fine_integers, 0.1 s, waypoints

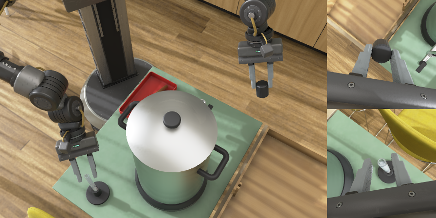R 709 -321 177, 66 -11 -74, -16 -99 0, 34. L 740 222 342, 50 -3 -87, -53 -80 -28, 33. Camera 1101 -245 1108, -46 21 -86, 44 90 -2
70860,-32097,17709,28697,-2230,10999,3375,74021,22179,34171,-27581,9341,-7562,3309

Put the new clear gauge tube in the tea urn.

70775,-32139,17764,28770,-2431,10883,875,74017,22203,34171,-27555,9484,-7555,2382
